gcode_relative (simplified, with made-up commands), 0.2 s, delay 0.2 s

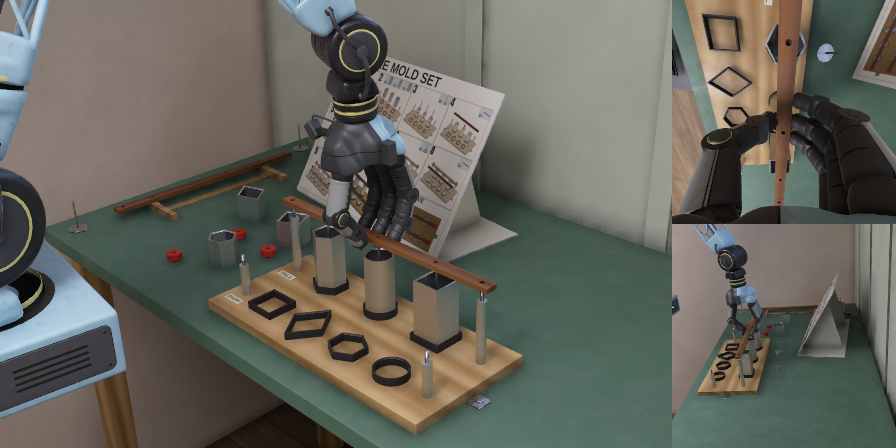R 587 -25 147, 9 1 -100, 99 12 9, 14, tips 0 -20 175, 30 18 177, 0 18 177, -30 18 178. Base. Camera -111 -983 719, 50 75 -43, 82 -57 -5

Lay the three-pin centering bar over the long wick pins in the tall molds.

G91 G1 X-0.1 Y0.1 Z-0.6 A0.0 B0.0 C0.0 S0.2
